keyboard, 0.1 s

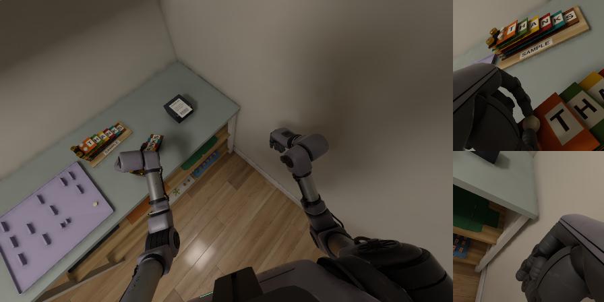R 214 638 272, 0 100 0, -43 0 90, 0, tips 21 44 80, 20 48 125, 5 43 75, -11 40 66, -27 37 60. L -449 725 208, 0 100 0, 97 0 -26, 6, tips 15 -31 108, 22 -59 110, 5 -45 64, -12 -42 58, -28 -39 52. Base. Head -17 69. Camera 784, 0 93 36, 100 0 0

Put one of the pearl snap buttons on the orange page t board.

L> x6
